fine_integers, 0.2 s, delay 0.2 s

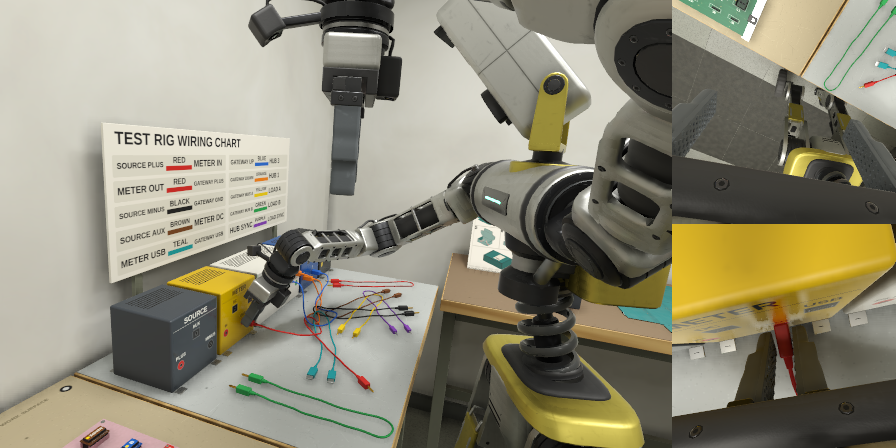R 553 -170 56, 48 -13 -87, -28 -96 -1, 16. L 344 242 423, 0 0 -100, 0 -100 0, 110. Base. Camera 329 635 453, 5 -98 -20, -100 -7 6
55310,-16959,5560,29457,-4175,7782,1586,34355,24156,42276,-31415,6,-12,11000,0,0,0

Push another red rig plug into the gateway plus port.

53901,-16550,9902,29452,-4173,7770,1586,34351,24159,42273,-31416,5,-10,11000,-2,0,0
